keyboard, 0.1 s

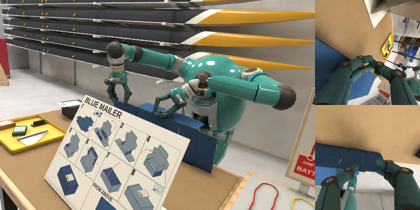R -148 287 957, 10 98 20, -89 0 45, 40, tips 0 -29 145, 12 28 146, -12 28 147. L 26 292 834, -74 67 -2, -67 -73 -12, 0, tips 0 12 143, 12 4 142, -12 5 141. Base. Camera 465, 3 29 96, 99 -10 0

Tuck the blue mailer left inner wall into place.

R> d1 f18 w1 i1 e1 L> z3
